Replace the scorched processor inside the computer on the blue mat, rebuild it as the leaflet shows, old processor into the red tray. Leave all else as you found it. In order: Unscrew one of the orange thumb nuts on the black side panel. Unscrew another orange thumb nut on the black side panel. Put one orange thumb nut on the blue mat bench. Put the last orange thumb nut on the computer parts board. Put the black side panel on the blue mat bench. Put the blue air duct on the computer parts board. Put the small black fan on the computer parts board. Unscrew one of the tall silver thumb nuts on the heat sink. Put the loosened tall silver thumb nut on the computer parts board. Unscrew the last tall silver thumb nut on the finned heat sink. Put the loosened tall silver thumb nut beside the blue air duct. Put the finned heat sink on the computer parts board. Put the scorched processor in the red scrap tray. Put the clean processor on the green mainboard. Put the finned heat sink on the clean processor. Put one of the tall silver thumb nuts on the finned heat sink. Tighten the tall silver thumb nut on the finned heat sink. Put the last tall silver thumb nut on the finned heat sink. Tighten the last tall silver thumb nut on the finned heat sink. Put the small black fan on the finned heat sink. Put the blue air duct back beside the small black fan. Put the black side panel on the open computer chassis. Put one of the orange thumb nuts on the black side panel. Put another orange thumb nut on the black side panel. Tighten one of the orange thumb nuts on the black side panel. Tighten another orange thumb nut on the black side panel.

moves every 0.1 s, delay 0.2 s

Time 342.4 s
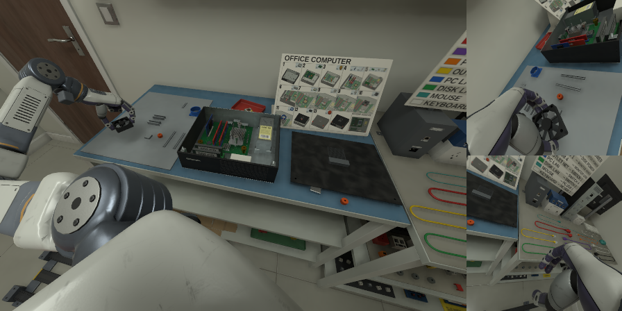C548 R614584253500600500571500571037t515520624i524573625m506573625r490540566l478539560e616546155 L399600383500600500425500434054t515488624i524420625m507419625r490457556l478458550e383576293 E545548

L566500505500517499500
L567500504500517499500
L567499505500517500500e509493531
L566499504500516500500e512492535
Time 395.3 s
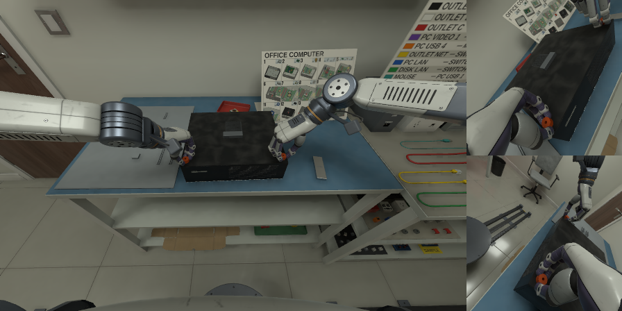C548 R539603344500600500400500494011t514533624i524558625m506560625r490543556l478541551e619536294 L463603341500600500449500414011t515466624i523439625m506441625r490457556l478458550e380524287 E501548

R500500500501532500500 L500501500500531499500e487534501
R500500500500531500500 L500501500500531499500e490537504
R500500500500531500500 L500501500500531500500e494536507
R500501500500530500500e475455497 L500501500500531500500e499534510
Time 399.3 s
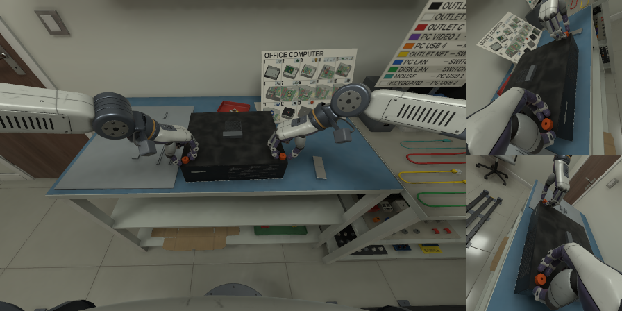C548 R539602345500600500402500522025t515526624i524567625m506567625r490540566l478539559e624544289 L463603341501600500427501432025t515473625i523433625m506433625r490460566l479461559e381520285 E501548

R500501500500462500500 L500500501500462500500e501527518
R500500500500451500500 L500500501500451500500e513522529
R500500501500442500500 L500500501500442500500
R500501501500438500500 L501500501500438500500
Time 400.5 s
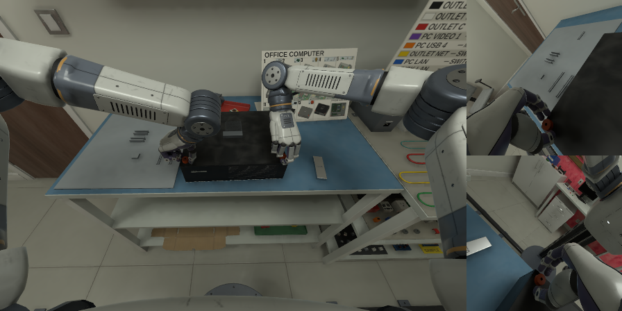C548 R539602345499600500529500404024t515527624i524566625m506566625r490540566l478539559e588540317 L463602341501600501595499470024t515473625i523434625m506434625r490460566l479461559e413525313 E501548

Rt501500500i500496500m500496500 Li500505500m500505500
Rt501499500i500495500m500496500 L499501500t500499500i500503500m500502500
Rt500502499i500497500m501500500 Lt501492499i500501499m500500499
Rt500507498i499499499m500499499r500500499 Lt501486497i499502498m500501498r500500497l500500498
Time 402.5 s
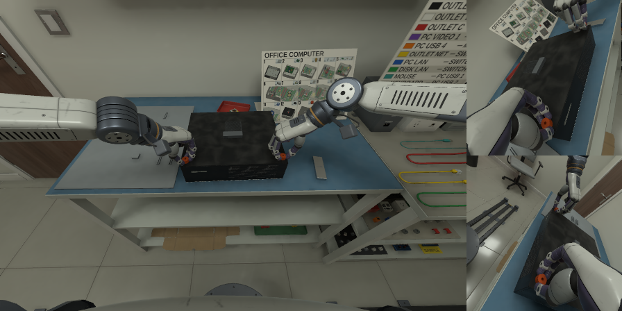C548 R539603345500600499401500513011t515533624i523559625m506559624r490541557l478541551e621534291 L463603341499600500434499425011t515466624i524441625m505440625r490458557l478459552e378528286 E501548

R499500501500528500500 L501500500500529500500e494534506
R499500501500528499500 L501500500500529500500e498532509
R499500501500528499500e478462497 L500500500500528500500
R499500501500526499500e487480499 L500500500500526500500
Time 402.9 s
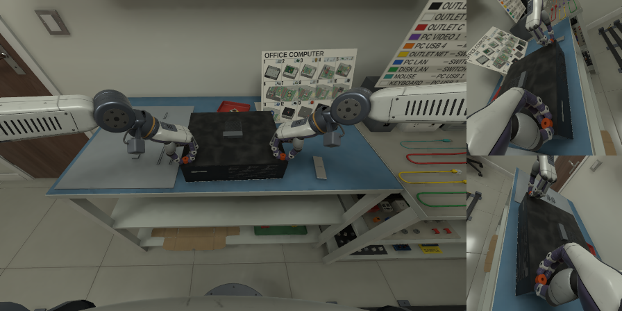C548 R539603345500600499414500551011t515533624i523558624m506559624r490542556l478542551e619522287 L463603341500600500410500457011t515467624i523441625m505441625r490458556l478458551e375538286 E501548

R500500501500525500500e498498501 L501500500500526500500
R500500501501524499500e503508504 L501500499500525500500
R499500501501524499500e507517506 L500500499500525500500
R500500501501531499500e507526512 L500500499500531501500
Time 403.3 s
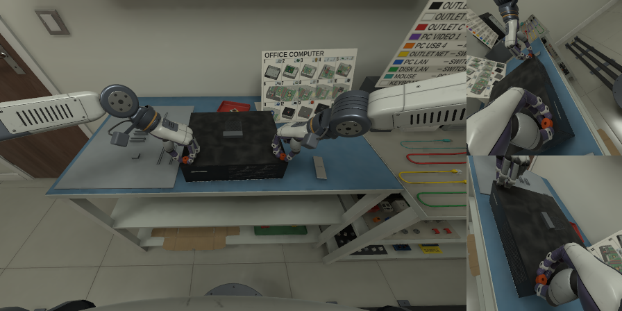C548 R539603344499600498438501578011t514533624i523558624m506560624r489542556l478542551e614513286 L463603341500600500400500492011t515467624i524441625m505441625r490458556l478458551e376545290 E501548

R500500502500544499500e500532523 L500500500500544501500
R500500502500555499500 L500501500500554501500
R500500502500562499500 L500501499500562501500
R500500502501565498500 L500501499500565501500e545503537
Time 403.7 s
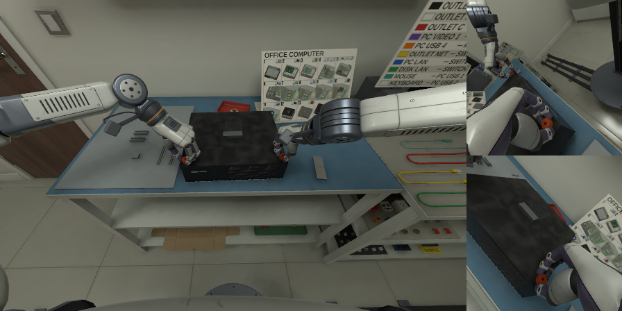C548 R539603344499600499475501597011t514533624i523559624m506560624r489542556l478542551e616522290 L463603341500600500406500534011t515466624i524441625m505441625r490458556l478458551e382547298 E501548

R501500502500566498500t504514495m499494498r500501500 L500501499500566501500
R501500502500566498500 L500500499500567501500t499486496m501505498r500499500e545496528
R501500501499566498500e449500527 L500501499500567502500e545481521
R501500501499558498500t502510497i500497499m500497499 L500500500500559502500t499491498i499504499m500503499e540464514
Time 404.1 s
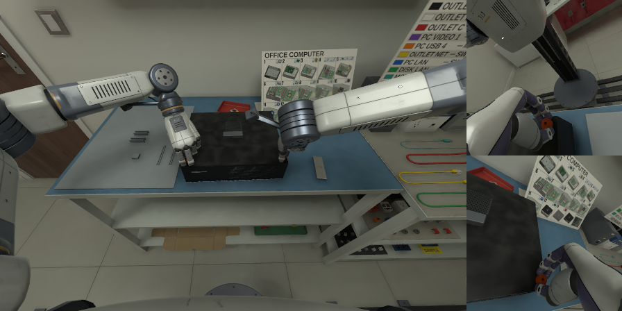C548 R539603345498600499557502582011t514533624i523559624m506560624r490542556l478542551e600521304 L463603341501600501463500593011t515467624i523441625m505441625r490458556l478458551e398549312 E501548

R501498501500537498500t500502500i500499500m501500500 L500498500500537502500t500497499i500501500m499501500r500501500
R501498500500508498500t500498500i500502500m501502500 L499498500500507502500t500501500i500498500m499498500
R500498500500473499500t500497500i500504500m500504500e511493492 L499499499500473502500t500503500i500496500m500496500e489499495
R500498500499449500500t501496500i500506500m500505500 L499499499500449501500t499505500i500494500m500494500r500500501l500500501
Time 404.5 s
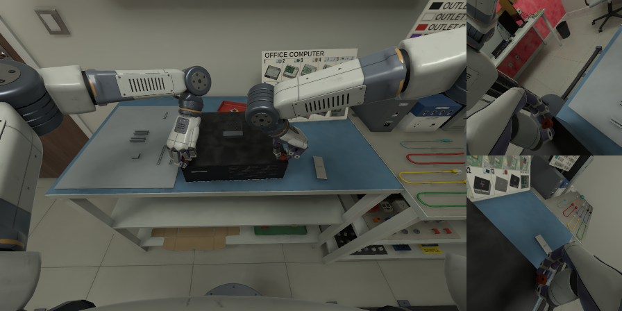C548 R539603345499600500597501522012t514532624i524559625m506560625r490543556l478542550e585522312 L463603341502600500537500593012t515468625i524441625m506441625r490457556l478458551e412540318 E501548

R500498499500437500500t500497500i500504500e541494476 L500499499500437501500t500505499i500493500m500494500r500501504l500502504e464501482
R500500499500434500500t500497500r500499500l500500501 L500499500500434500500i500496500m500496500l500501503
R500500500500434500500i500501500m500501500r500498503l500499503e554507466 L499500501500434500500t500501500m501498500r500501507l500501504e455497470
R501500500500435500500i500502501m500501500r500499503 L498500501500434500500r500501505
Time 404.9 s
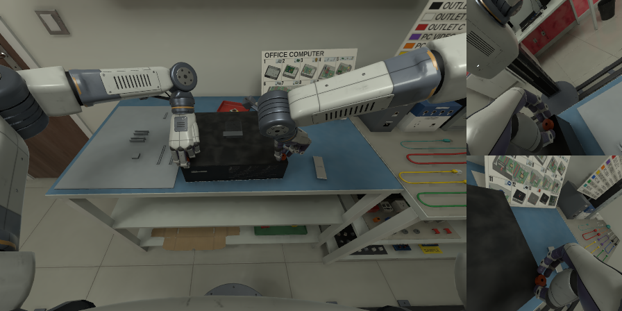C548 R539602345499600499572501569021t514528624i524564625m506565625r490543556l478542550e594520307 L463603341500600500483500599022t515472624i524435625m505435625r490458557l478458552e404540314 E501548

R501499500501439501500r500499507l501498505e549515462 L499500500500438500500r500501504l501502504e458493463
R501500499501443501500t501500500r500500504l501499503e538511466 L500499499500443500500r500500502
R501500500501451501500i500501500m500501500l501498504 L500500499500451499500r500500502l501501503
R501500501501459501500r500500502l501499503e514502483 L499500500501459499500
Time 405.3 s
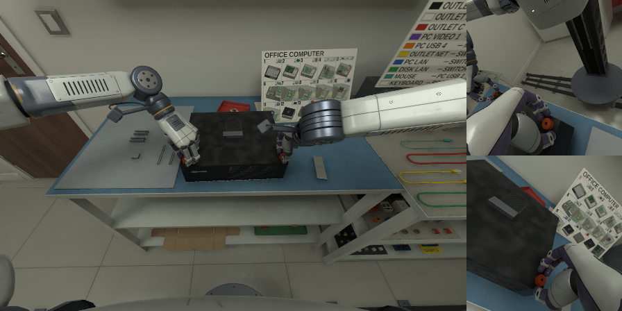C548 R539602345500600498494502600024t514527624i524566625m506566625r490541560l478541554e614524293 L463603341499600500414500551025t515474624i524433625m506434625r490460564l478460556e387539302 E501548

R501500502500464501500r500500502e508505491 L499500500501464499500
R500499503500466501500r500500502l500500502e511518496 L500500500500465500500l500500501e492481481
R500500501500468501500r500500502e513533500 L500500499500468500500
R501500501501470501500e511538503 L501499500500470500500
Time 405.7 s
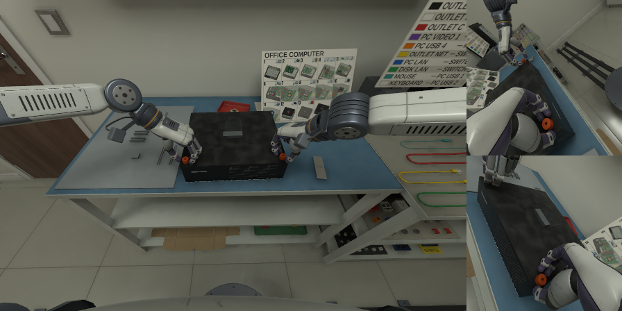C548 R539602344500600499439501579025t515527624i524567625m506567625r490541564l479539558e621525286 L463603341500600500400500494025t515474624i524433625m506434625r490460566l479461559e379535291 E501548

R501500500501470500500r500499501e508537505 L501499500500471500500
R500500500500470500500r500499501e503533508 L500500500500471500500
R500501500500471500500e499531511 L499501499500471500500e510476496
R501501501500471500500 L500501499500472500500e503494499
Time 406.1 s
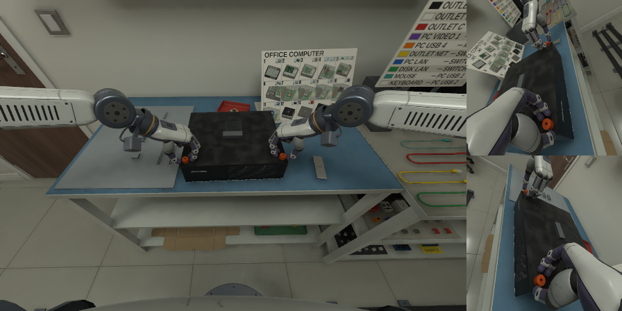C548 R539602345500600500412500547025t515527624i524567625m506567625r490541566l478539559e625538287 L463602341500600500412500453025t515474624i524433625m506434625r490460566l479461560e379526286 E501548

R500500501500472500500 L500500500500472500500e496510503
R499500500500472500500 L500500501500471500500e495518507
R499500500500470500500 L500499501500469500500e497522511
R500501500500460500500 L500500501500460500500e503527520
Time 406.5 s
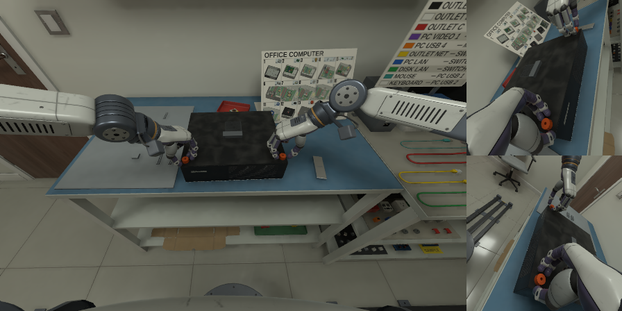C548 R539602345500600499400500510025t515527624i524567625m506567625r490540566l478539559e623547291 L463603340500600500436500424025t515474624i524433625m506434625r490460566l479461560e381521285 E501548

R501501501500448500500 L500500501500448500500e518519532
R500501501500439500500 L500501501500438500500
R500500501500435500500 L501500501500435500500e552488545
R500500500500435500500 L501500500500435501500
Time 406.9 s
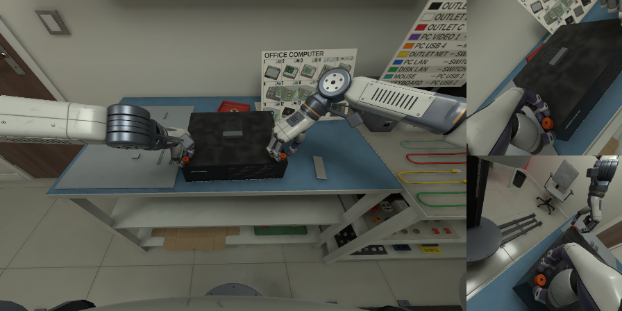C548 R539602345500600500409500458025t515527624i524567625m506567625r490540566l478539559e616550301 L463603341500600500484500401025t515474624i524433625m506434625r490460566l479461560e382530293 E501548

R500500500500434500500e453493529 L501500499499434501500e560486536
R499501500500435499500e454473522 L500501499499435501500
R499500500501435499500t500503500i500497500m500497500e456457515 L500500500499435501500t500496500i500503500m500503500e549490521
R500500500501455499500t500505500i500495500m500496500e471466507 L500501499499454501500t500495500i500505500m500504500e534490511
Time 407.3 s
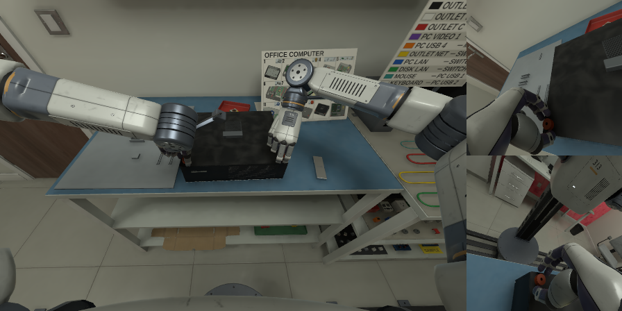C548 R539602345498600499474499403025t515527624i524567625m506567625r490540566l478539559e599551313 L463603341501600500565500424025t515474624i524433625m506434625r490460566l479461560e402527308 E501548

R501500500500477499500 L500501499499477501500t500495500
R502501500500495499500t500504500i500495500m500496500 Lt500495500i500505500m500504500
Rt500504500i500495500m500496500 Lt500501500i500505500m500504501
Rt500499500i500495500m500496500 Li500505500m500504501
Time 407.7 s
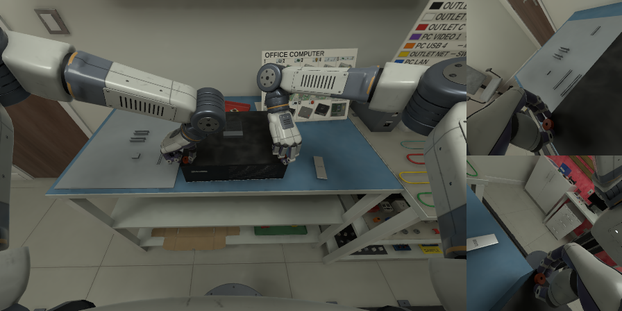C548 R539602345499600499536499407017t515531624i524563625m506563625r490540566l478539559e587539317 L463603341500600501597500478018t515470625i524437625m506437625r490460566l479461560e416523314 E501548

Rt500501500i500498500m500501500 Li500500499m500504500
Rt500506498i499497499m500499499r500500499 Lt500493499i499502499m500501499l500500499
R500501501500509500500t501512497i499496498m500497498r500500497l501501498 L501500500500509500500t500490498i499503499r500500497l501500497
R500501501501532500500t501509498e514502495 L500500501500532499500t501490498i499504499m500501498
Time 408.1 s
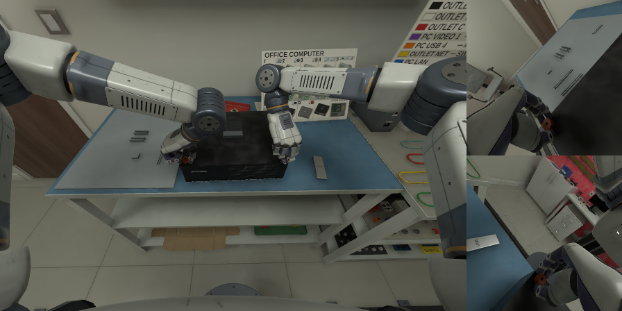C548 R539602345500600499537499407014t515531625i524560626m506561625r490540566l478539559e587539317 L463603341500600500598500478015t515471625i524440626m506441626r490460566l479461560e416523314 E501548

R500501500501553500500t501508498i499495498r500500497l501501497 L500500501500553499500t501491497i499506498m500503498r500500497
R500500499501564500500t502508498i499494498m500496499r500500497e538501482 L499500500501564499500t501490497m500504498r500500497l501500497e456496475
R500500500500565500500t502510497i499493498m500495498l500500498 L500500500501565500500t501489496i499506498r500500497
R500500500500566501500t502512496r500500497l500500498e546497470 L500499500501565500500t501487496i499507498m499504498r500500497e444507463
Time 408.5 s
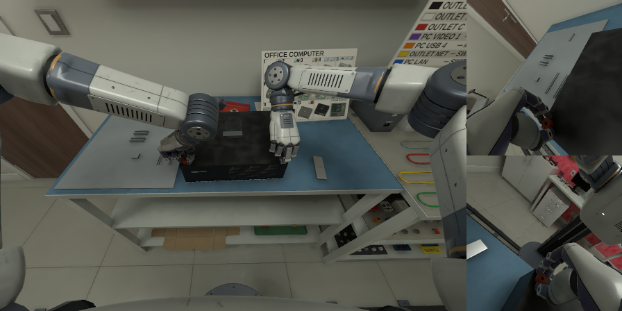C548 R539603345500600501500501400012t514534624i524560625m506561625r490540563l479540557e591540315 L463603341501600499583499444012t515468624i524440625m506441624r490460563l479461557e410523311 E501548

R500500500500564501500t502513496m500495498l500500498 L500500500500563500500t501486496m499505498r500500497l500500498
R500500500500561501500r500501497l500501498e542492464 L500499500501561500500l500500498e451517460
R500500500500556501500i498493497r500501497l500501498 L500500500501556499500r500499497l500499498e463510464
R500500500500548501500l500501498 L500500501501548499500i498508497
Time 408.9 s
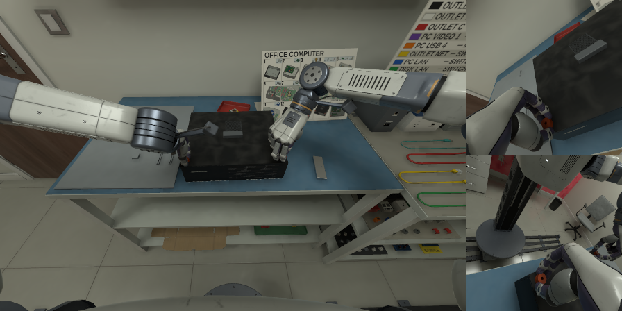C548 R539603345501600500423501436011t515534624i525559625m506560624r490540560l479540554e609539305 L463603341500600499510499400011t515467624i524441625m506442624r491460560l480461554e390525298 E501548

R500500500501540501500 L500500501500541499500e487500482
R499500501500535501500t503513496r500501499l500501498 L500500501500536500500t500488496r499499499l500499499
R499500501500534500500e506479483 L500499501500534500500e493509496
R499500501500532500500 L501499501501532499500e490523499
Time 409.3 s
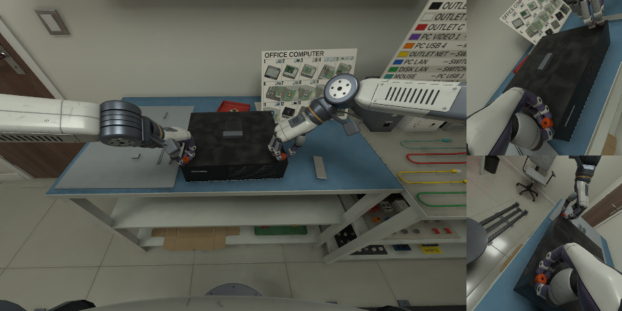C548 R539603345500600500400500498011t514534624i524559625m507560624r490541557l478541552e620536293 L463603341500600500445500416010t515466624i523441625m505442624r491459557l479460552e379527287 E501548

R499500501501530500500i498493498r500501499 L500500501501530499500t500487496r500499499l500499499e490532502
R499500501500529500500 L500500500501529499500e494533505
R500500501500528500500 L501499500500529500500e497532508
R500500501500527500500e478461497 L501499501500528500500e501529510
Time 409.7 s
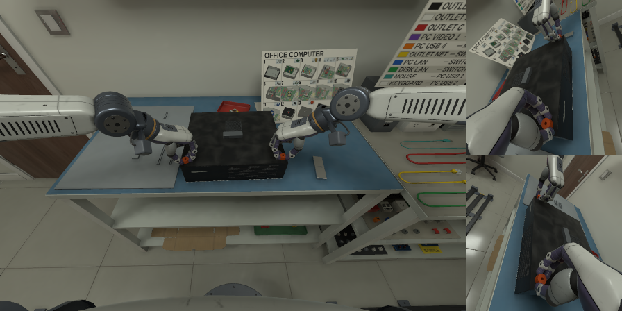C548 R539603345500600500409500541011t515533624i524559625m506559624r490542557l478542551e621527287 L463603341501600500415500447011t515467624i523441625m505442624r490459557l479459551e376534286 E501548

R500500500500526499500e485476498 L500500500500527500500e504526511
R500501500500525499500e495494501 L501500500500525500500i499507498m501503499r500499500e506523512
R500501501500525500500e503508503 L501500500500525500500e508521514
R500501501500525500500e508518506 L501500500500525500500
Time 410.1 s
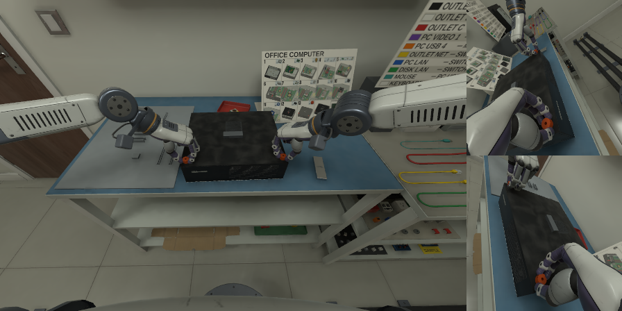C548 R540603345500600500430500571011t514533624i524559625m506560624r490542556l478542551e615513285 L464603341501600500402501482011t515467624i523441625m505442624r490458556l478458551e375546289 E501548

R500500501500529500500t505513496r499501500e508525510 L500500500500529501500
R500501501500541499500e502532521 L501500500500541501500
R500501501500553499500e486525532 L501500500500552501500
R500500501500561499500 L501500500500560500500
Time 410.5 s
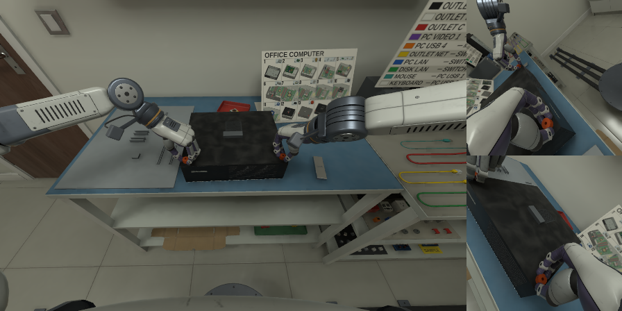C548 R539603344500600499458500591011t514533624i524559625m506560624r490543556l478542551e617519287 L463603341501600500401501517011t515467624i524441625m506441625r490457556l478458551e379552295 E501548

R500500501501565499500e450493542 L500500499500564500500e545501537
R500500501501565499500 L500500499500565500500e546495533
R500500501500566498500e444496535 L501500499501567501500e546490529
R500500501499566499500e448497528 L501500499501566501500e544474522
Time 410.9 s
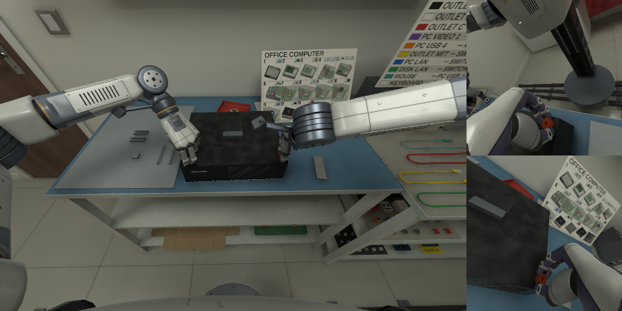C548 R539603344499600500533501594011t515533624i524559625m506560624r489543556l478542551e607523300 L463603341501600500440501580011t515467624i524441625m506441625r490457556l478458551e393554308 E501548

R500500501499562499500t503510497i499495498m500497499 L501500499501562502500t500490497i499505498m500503499e541457515
R500499500500542499500t501504499i500498499m500499499 L500498499500541502500t499496499i500502499m500501500e528462507
R501498500499515499500t500499500i500501500m500501500 L500497500500514502500t499501500i500499500m500498500
R501498501499479499500t500497500i500503500m500503500e508494494 L499498500500479501500t499503500i500497500m500496500
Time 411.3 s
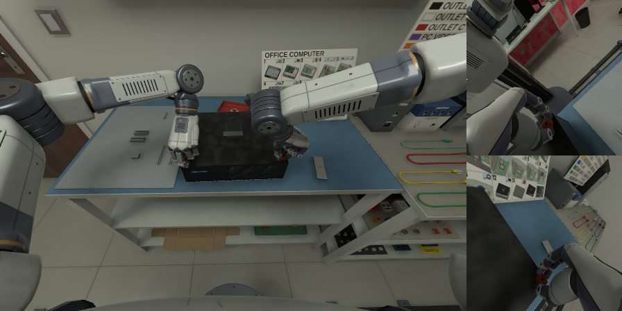C548 R539603345499600501594501535011t515533624i524559625m506560624r489543556l478542551e588522311 L464603341502600500523500597011t515467624i524441625m506442625r490457556l478458551e409544317 E501548

R500499501499452499500t501495500i500506500m500505500 L499498500501453501500t499505500i499495500m500494500e477501490
R500499499500438500500t501496500i500507500m500506500r500498503l501498504 L499499500500438501500t500506500i499494500m500493500r500500503l500501503
R500500498500435500500t501496500m500504501r500499503l500499503e549501472 L499500500500434500500t500503500m500495500r500501504e458501477
R501500499500435500500t500499500r500498506l501498506 L499501500499434500500r500502507l501502506
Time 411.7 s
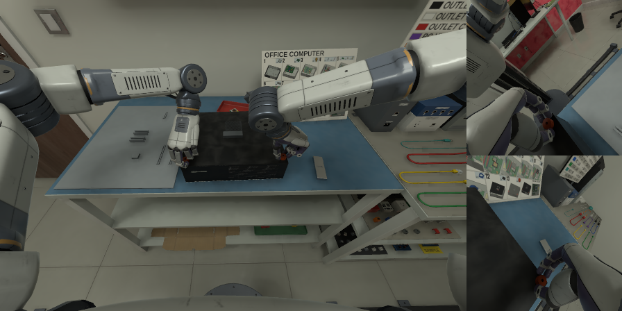C548 R539602345500600500587500548018t515529624i524562625m506563624r489543556l478542551e589521310 L464603341501600500510500600018t515470624i524438625m506438625r490457556l478458551e409540316 E501548

R500500500500435500500e555511462 L499500500500434500500l500501503e454496465
R500500499500438500500l500499502 L499500499500438500500r499499503
R500499499501442500500r500500502l500500502e540512465 L499499499500443499500r500500502l500500502e463492463
R501500500500449501500r500500502e527505472 L499500500500450499500r500500502
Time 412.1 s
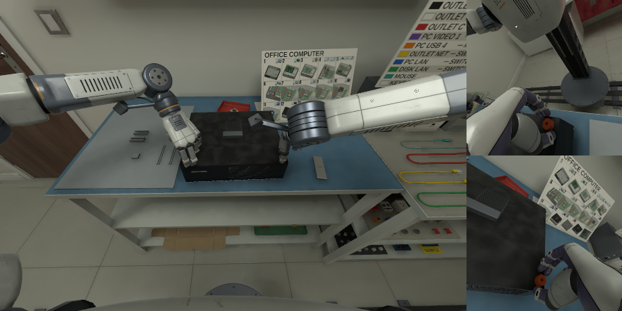C548 R539602345500600499518501598025t515526624i524567625m506567625r490541562l478540556e609523298 L463603341500600500429500570026t515474624i523433626m506433625r490459563l479460556e392541306 E501548

R501500501500458501500l501499502 L500500500500458499500
R501500502500464501500r500500502l501500501 L500501500500463500500l500500502
R501500502500466501500l501500501e511516494 L500500500501465500500r500501501e490484481
R500499502500468501500e513527498 L500499500501468500500
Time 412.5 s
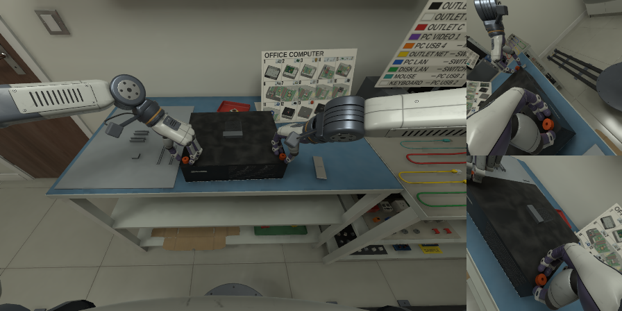C548 R539602344501600500450501587025t515527624i524567625m506567625r490541564l478539558e620525287 L463602341500600499400500508026t515474624i523433626m506433625r490459565l478460558e380537294 E501548

R500500500500469501500l500500501e511535502 L500499499500470500500
R501501500500469500500e508537505 L500500499500470500500
R501501500500470500500r500499501e503534508 L500500500500470500500
R500500500500470500500 L500500500500470500500e509476496
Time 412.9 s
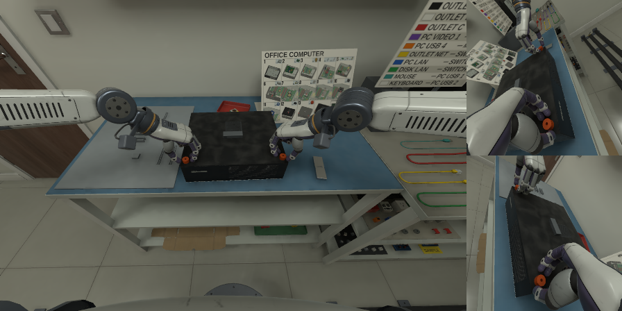C548 R539602345500600500418500557025t515527624i524567625m506567625r490541565l479539559e625534286 L463602341500600500407500464026t515474624i523433626m506433625r490460566l478460559e378530287 E501548

R500500500500470500500 L500501499499470500500e503494500
R499500501500469500500 L500501499499470500500e497511503
R499500501500469500500 L500500501500469500500e496520508
R500501500500467500500 L500500501500466500500e498524512
